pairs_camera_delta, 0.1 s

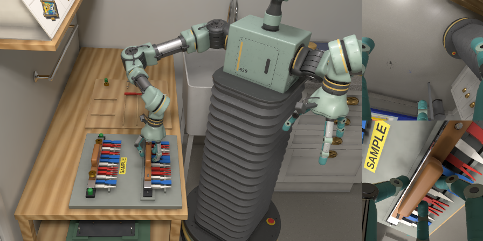R -121 133 1443, -15 83 54, 99 9 14, 43, tips 0 -31 147, 25 15 147, -25 15 146. L 351 48 953, -7 82 57, -81 -38 45, 142, tips 0 82 147, 71 -41 147, -71 -41 147. Base. Camera 1818, 7 -82 -57

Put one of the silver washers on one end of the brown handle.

R: position x=+0 y=-6 z=-4 grip=+1 thumb thumb_x=+0 thumb_y=+0 thumb_z=+0 index index_x=+0 index_y=+0 index_z=+0 middle middle_x=-1 middle_y=+1 middle_z=+0 | L: position x=+0 y=+0 z=+0 | base forward=+0 left=+0 turn_left=+0.0
